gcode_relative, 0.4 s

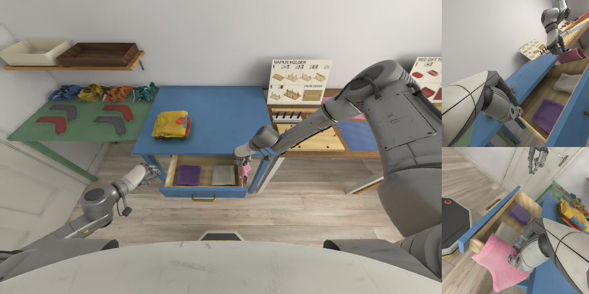R 514 -112 806, -1 -13 -99, 1 99 -13, 0, tips 17 40 133, 18 60 134, 7 49 68, -11 47 60. L 416 295 873, 39 -22 -89, -77 45 -45, 0, tips 17 -41 134, 17 -60 135, 7 -47 80, -11 -43 71. Base. Head 0 54. Camera 127 1 1500, 59 0 -81, 0 -100 0

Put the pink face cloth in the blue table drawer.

T1 G91 G1 X-0.1 Y39.7 Z-23.3 A-5.2 B-0.2 C-0.1 S0.5
T2 G91 G1 X0.0 Y0.4 Z-0.1
